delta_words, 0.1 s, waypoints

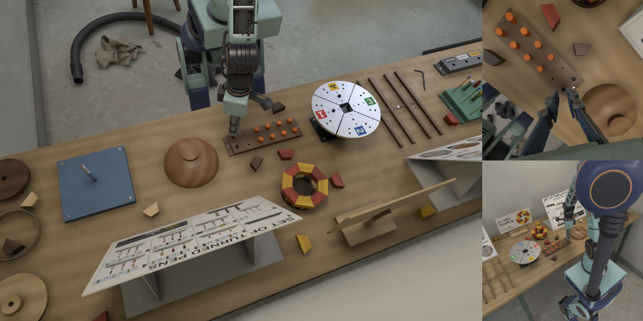R 40 765 502, 0 100 1, -19 1 -98, 20. Base. Camera 1662, 7 89 45, 100 -8 0

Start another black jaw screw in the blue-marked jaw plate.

R left 1 down 27 tipaway 0 close 1 B500500500
